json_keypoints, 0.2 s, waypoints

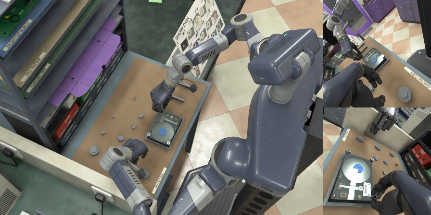R 426 -70 932, -2 5 -100, 41 91 4, 6, tips 15 36 124, 23 57 125, 6 57 125, -10 43 57, -22 42 52. L 403 202 984, 0 0 -100, 18 98 0, 24, tips 15 -27 124, 24 -66 125, 7 -66 125, -10 -40 66, -21 -39 60. Base. Camera 129 654 2359, 18 -45 -88, -91 -42 3
{"right": {"points": [428.0, -76.7, 1051.9, 420.7, -82.2, 931.5, 431.1, -58.8, 932.6], "thumb": [15.1, 36.3, 123.9], "index": [23.5, 57.0, 125.4], "middle": [6.5, 56.8, 125.0], "ring": [-9.7, 43.1, 56.7], "little": [-21.9, 42.0, 51.5]}, "left": {"points": [403.1, 202.1, 1104.4, 406.8, 224.0, 984.4, 398.8, 180.7, 984.4], "thumb": [15.3, -27.3, 124.0], "index": [24.3, -66.4, 125.2], "middle": [6.6, -66.2, 124.7], "ring": [-9.8, -40.2, 66.0], "little": [-21.0, -38.9, 59.8]}, "base": [0.0, 0.0, 0.000]}

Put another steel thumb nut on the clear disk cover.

{"right": {"points": [429.9, -77.9, 1050.7, 419.8, -77.2, 930.7, 436.5, -66.1, 931.1], "thumb": [14.5, 46.6, 121.1], "index": [23.1, 51.9, 124.1], "middle": [6.1, 51.0, 122.4], "ring": [-9.8, 42.2, 56.9], "little": [-21.6, 42.0, 51.5]}, "left": {"points": [403.6, 202.0, 1104.1, 407.2, 224.0, 984.2, 399.2, 180.6, 984.1], "thumb": [15.6, -26.7, 124.0], "index": [24.3, -65.8, 125.2], "middle": [6.3, -66.7, 124.7], "ring": [-9.9, -40.3, 65.2], "little": [-20.8, -38.8, 59.8]}, "base": [0.2, 0.3, 0.001]}
